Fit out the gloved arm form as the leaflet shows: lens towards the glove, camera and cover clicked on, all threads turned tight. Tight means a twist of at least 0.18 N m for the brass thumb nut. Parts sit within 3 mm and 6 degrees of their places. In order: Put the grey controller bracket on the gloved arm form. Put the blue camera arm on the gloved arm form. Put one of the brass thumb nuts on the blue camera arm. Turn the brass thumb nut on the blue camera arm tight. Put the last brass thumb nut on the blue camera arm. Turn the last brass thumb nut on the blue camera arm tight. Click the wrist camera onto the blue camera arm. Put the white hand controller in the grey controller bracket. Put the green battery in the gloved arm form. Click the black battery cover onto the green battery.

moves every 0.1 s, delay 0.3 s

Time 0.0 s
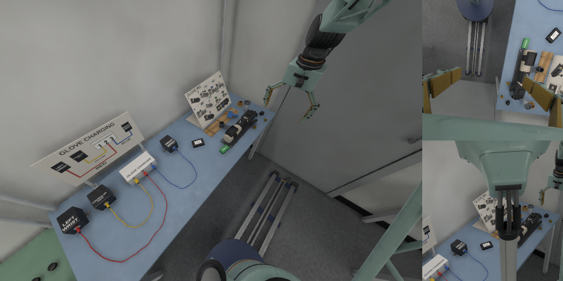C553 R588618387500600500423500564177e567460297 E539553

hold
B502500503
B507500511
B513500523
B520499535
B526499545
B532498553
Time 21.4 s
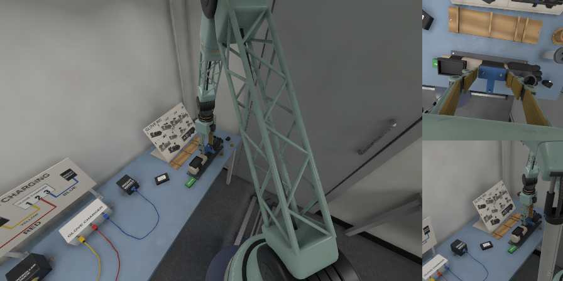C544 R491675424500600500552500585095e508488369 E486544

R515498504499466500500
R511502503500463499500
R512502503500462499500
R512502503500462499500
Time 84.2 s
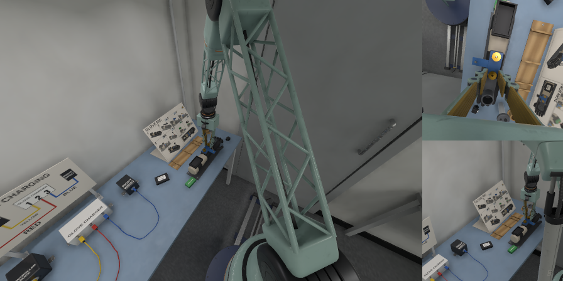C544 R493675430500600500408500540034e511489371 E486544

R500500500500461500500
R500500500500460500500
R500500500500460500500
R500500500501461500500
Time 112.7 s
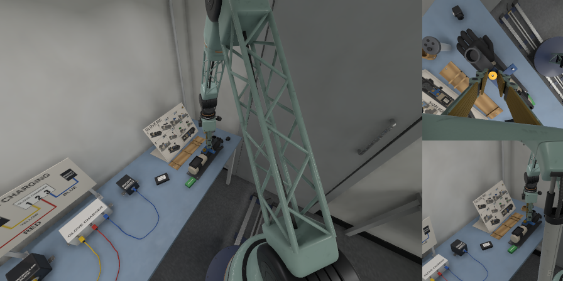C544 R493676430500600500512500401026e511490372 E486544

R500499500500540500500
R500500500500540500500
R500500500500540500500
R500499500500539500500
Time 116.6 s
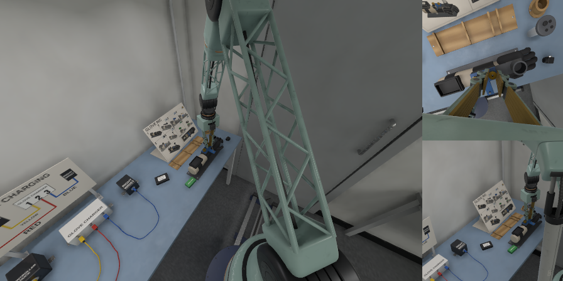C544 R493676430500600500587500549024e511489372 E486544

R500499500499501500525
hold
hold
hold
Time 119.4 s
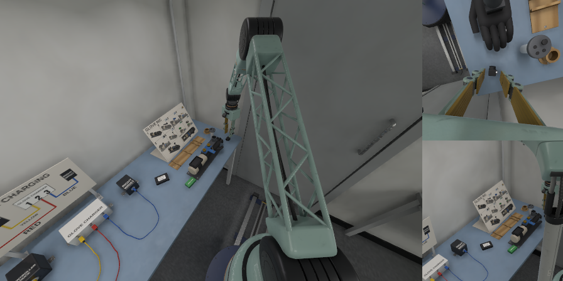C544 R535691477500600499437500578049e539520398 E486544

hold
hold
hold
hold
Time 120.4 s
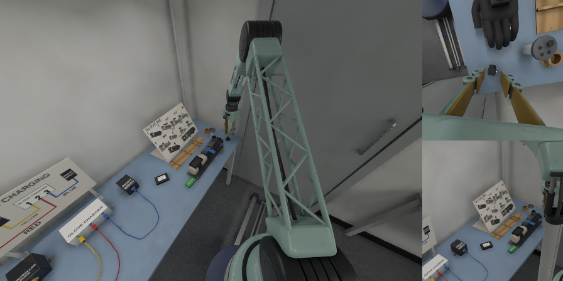C544 R535693478500600500435500576049e539520398 E486544

R500513500
R500511500
hold
hold
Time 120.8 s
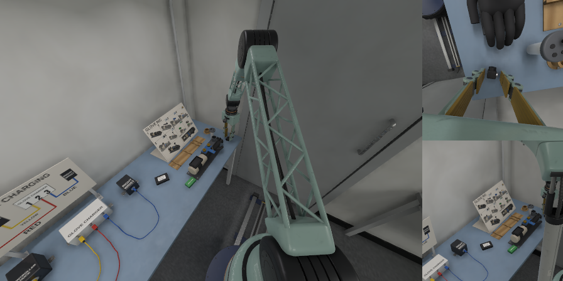C544 R535702478500600500435500576049e539526402 E486544

hold
hold
R500501500500500500460
R500500500500500500460
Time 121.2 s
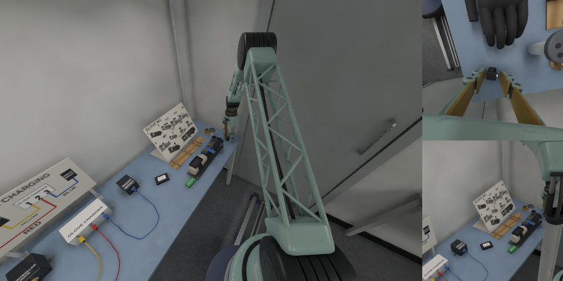C544 R535703478500600500435500576049e539528402 E486544

R500500500500500500460
R500500500500500500460
R500500500500500500467
hold
R500499499500501500500
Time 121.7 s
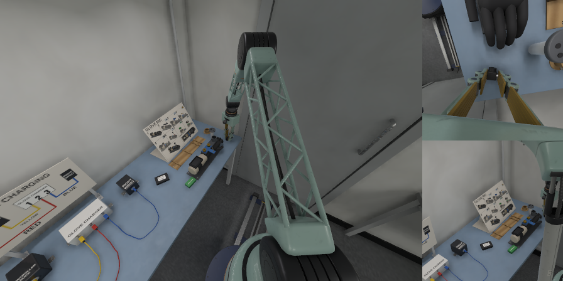C544 R535704478500600500435500576033e539528402 E486544

R499491498500504500500
R498483496500509500500
R495486491500521500500
R492495486500532500500
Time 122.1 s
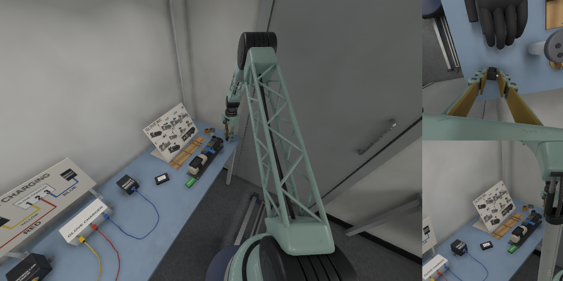C544 R535703477500600500436500577032e539528402 E486544

R491500484499535500500
R492500484499533500500
R494505489499524500500
R496510493499515500500
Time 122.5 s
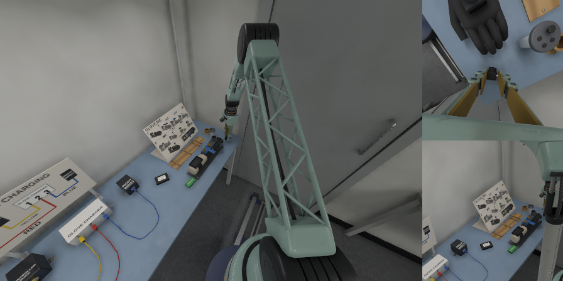C544 R533699473500600501469499595032e538522399 E486544

R499512497499507500500
R500510499
R500506500
hold
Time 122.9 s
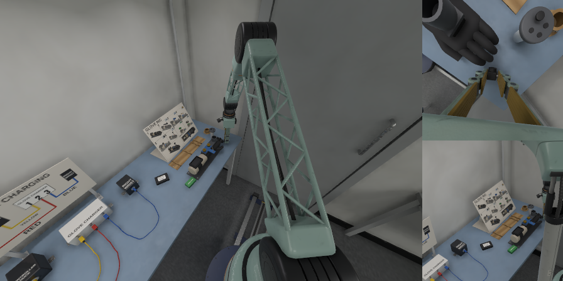C544 R531702468500600500501500600032e535521398 E486544

hold
R500500500500501500500
hold
R500501500500500500517
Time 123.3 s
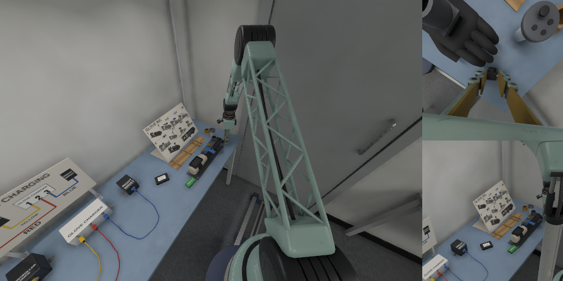C544 R531704468500600500501500600032e535523400 E486544

hold
hold
hold
hold
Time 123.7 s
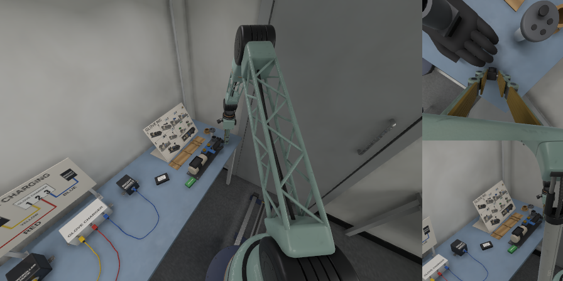C544 R531704468500600500502500600036e535523400 E486544

hold
R500493500
R500483500
R502478500500500504500
R506483500500500512500
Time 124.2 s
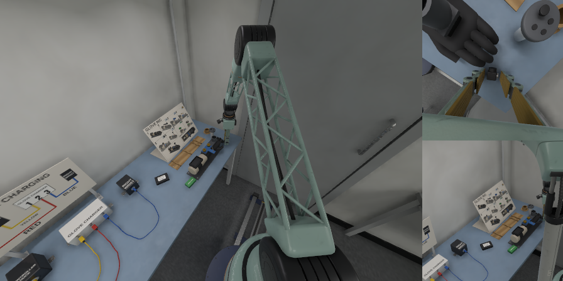C544 R531704468500600500502500600050e535523400 E486544

R511491499499500518500
R512497500499500521500
R510500501500500523500
R512501501500500524500
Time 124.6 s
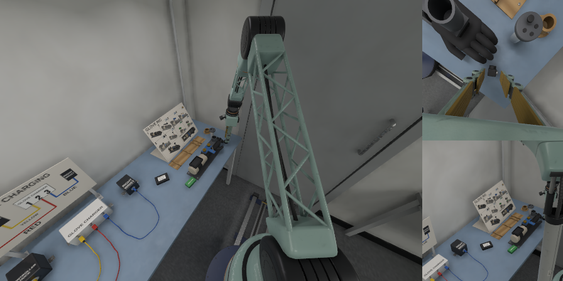C544 R532696468490600501502500600050e540517397 E486544

R513501500501500526500
R513501501501500528500
R513501501501500527500
R511500501501500522500
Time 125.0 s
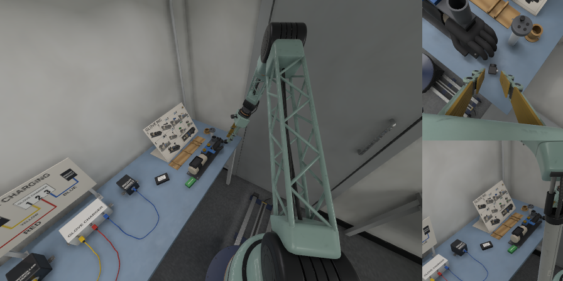C544 R538695468457590500501500600050e565524399 E486544

R508500500501501516500
R504500500501501510500
R501501500
hold
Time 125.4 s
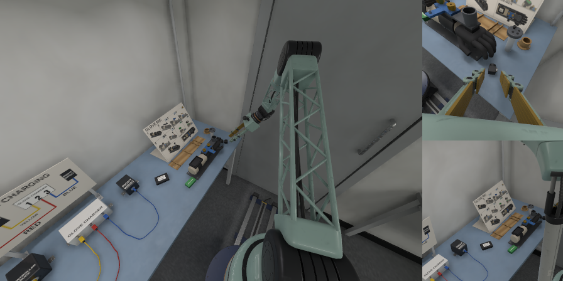C544 R542695468434575501501500600050e580534401 E486544

hold
R493508500
R485515500499500500500
R483516500
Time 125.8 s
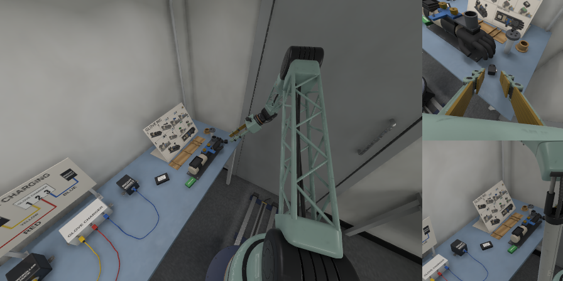C544 R542696468429571502502499600050e585539402 E486544

R488512500
R492509500501500500500
R493508501
R496504500
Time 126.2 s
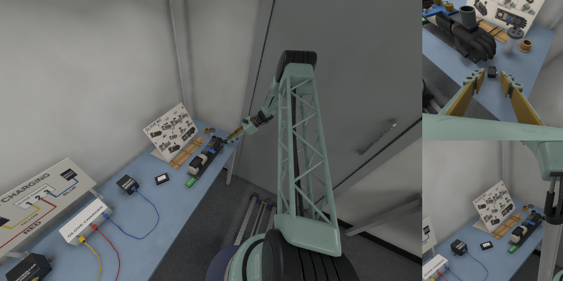C544 R537701468429571500501501600050e582542404 E486544

hold
hold
R500500500500500500460
R500500500500500500460
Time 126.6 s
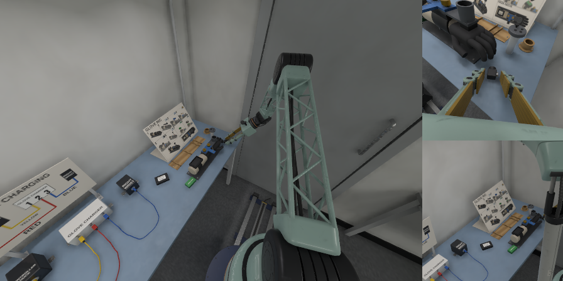C544 R535704468429571501501500600050e580545405 E486544

R500500500500500500460
R500499500500500500460
hold
R500500500
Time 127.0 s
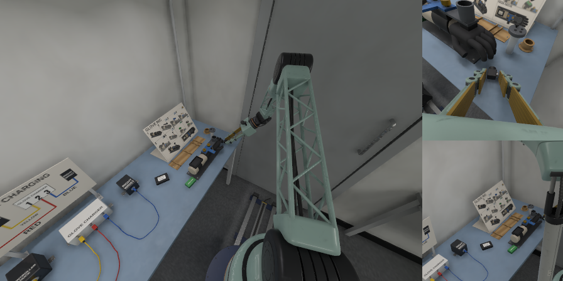C544 R535704468429571501501500600034e580544405 E486544

R500499500
R500489500499500499500
R500477500498501497500
R500467500494502490500
R499462499490504483500
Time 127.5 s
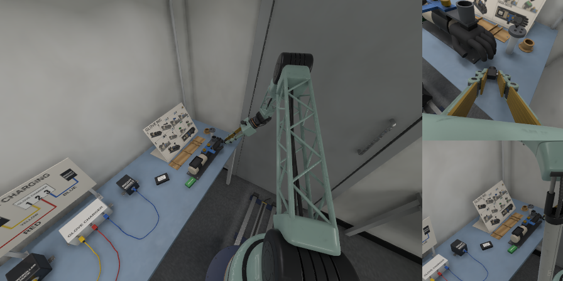C544 R535703468429571501501500600032e580544405 E486544

R498460497488505479500
R497462496488505477500
R493467491489504476500
R488472484490504476500
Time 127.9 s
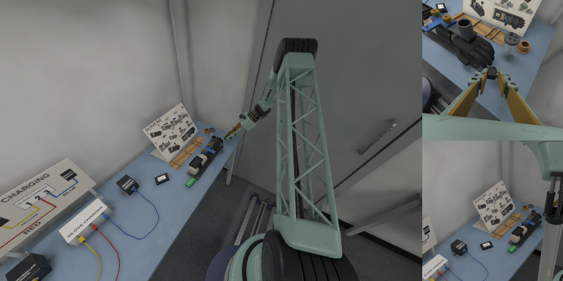C544 R535691468438579499507507600032e573529400 E486544

R483477476490504475500
R478482469490504474500
R474485465491504473500
R472486462491503473500
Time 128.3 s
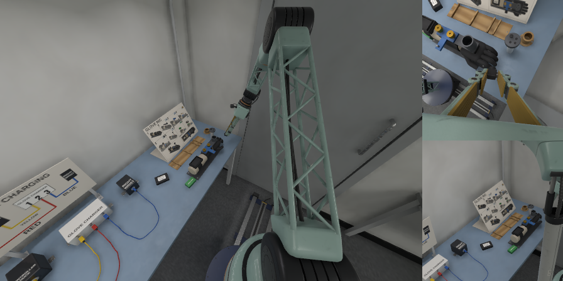C544 R531674462469594489521519596032e550507390 E486544

R471486461491503472500
R471488461492504472500
R471489462493504472500
R472493462493504472500
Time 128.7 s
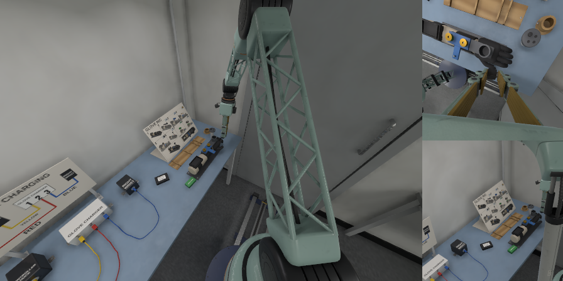C544 R521668449499598480533519592032e531500385 E486544

R474498464494503473500
R477504470495503476500
R482506476496503481500
R488507482496502486500
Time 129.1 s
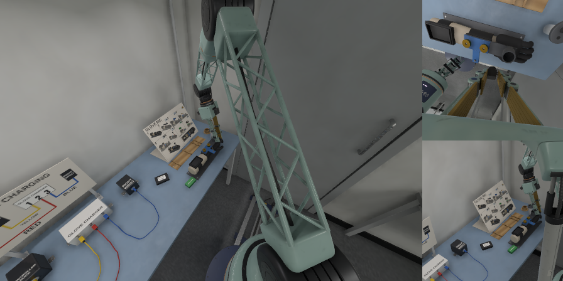C544 R509664432534589470546512588032e505502380 E486544

R491506487497502491500
R494504492499501495500
R497503496500501497500
R499501498
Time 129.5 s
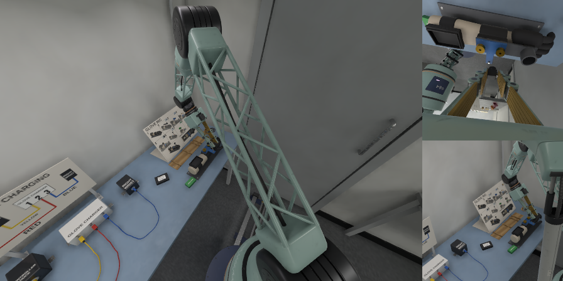C544 R501665421557574465551502586032e486513381 E486544

hold
hold
R499505500
R499510500
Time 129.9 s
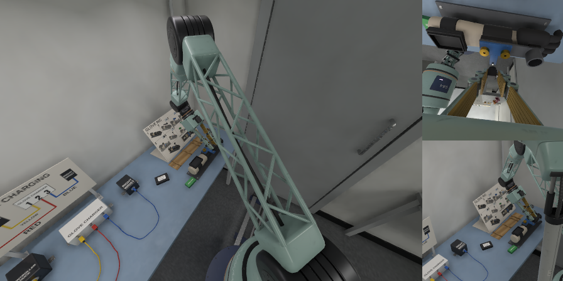C544 R499667419561571463552500585032e482516381 E486544

R499511500
R500508500
R500506500
R500505500
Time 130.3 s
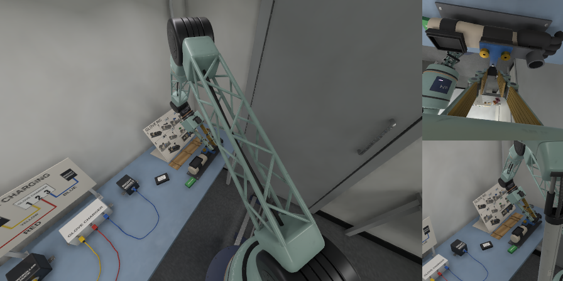C544 R499669419560571463552500585032e482518382 E486544

R500505500
R500505500
R500506500
R500508500
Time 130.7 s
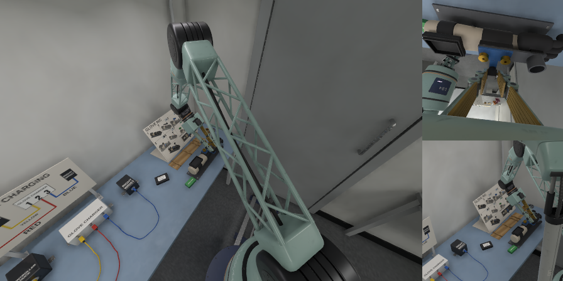C544 R499672419560571463552500585032e481520383 E486544

hold
hold
R500503500
R500501500
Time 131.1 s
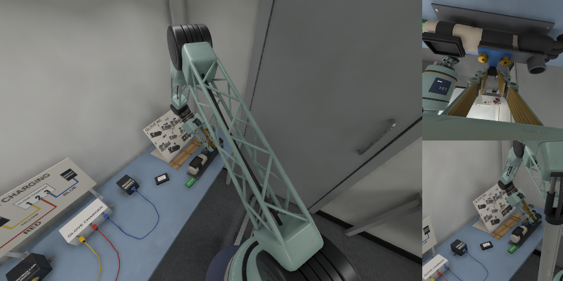C543 R499672419561570463552500585032e480522384 E486544

R500499500
hold
R499498500
hold
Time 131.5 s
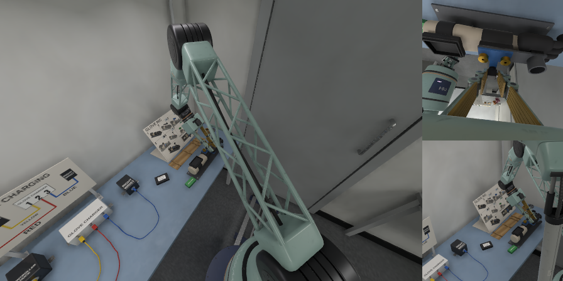C544 R499672419561571463552500585032e481521384 E486544

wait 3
R500498500500500500540
hold
R499499500
hold
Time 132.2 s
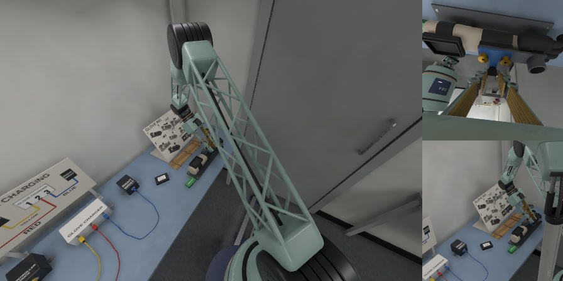C544 R499672419561571463552500585032e481520383 E486544

hold
hold
R497495503500500501500
R491486509500499502500
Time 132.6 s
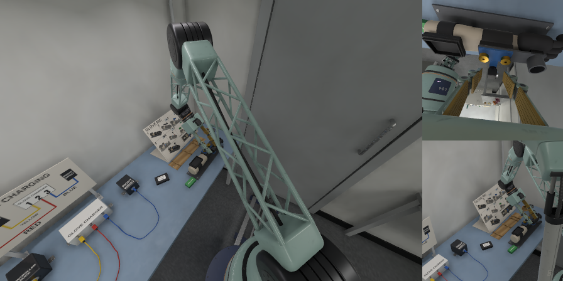C544 R499672419561571463552500585072e481520383 E486544

R490478519500497505500
R496475531502495511500
R503478545503493518500
R506486555504491522500
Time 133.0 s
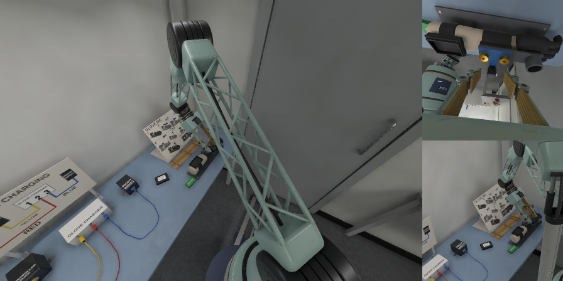C544 R497669420560572464552500586073e481519382 E486544

R505497563506490523500
R505506564508489522500
R506513564509488522500
R506519563510488521500
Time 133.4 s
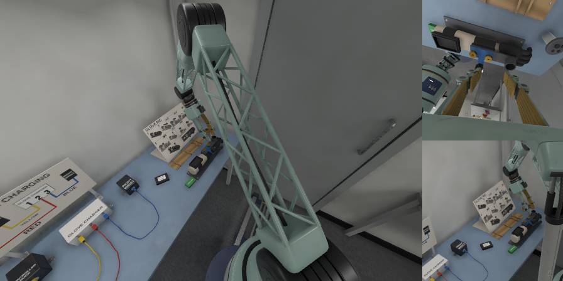C544 R496660439545585472541508591073e492510382 E486544

R506522557511489520500
R504522547511491517500
R504519534510493513500
R502516523508494510500
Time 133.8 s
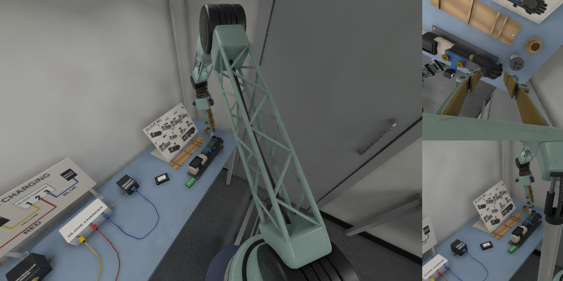C544 R499665466520597485522510597073e507512388 E486544

R502510513506497506500
R501504505504499503500
hold
hold
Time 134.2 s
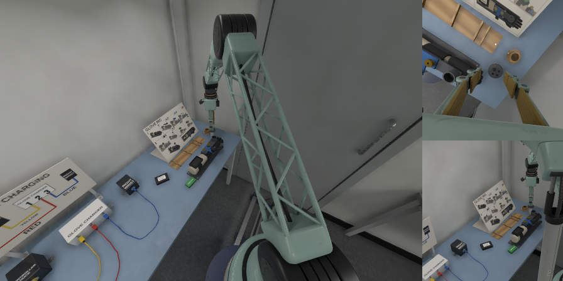C544 R500673482503600496509503599073e517516393 E486544

hold
R500511500
R501522499
R501525500
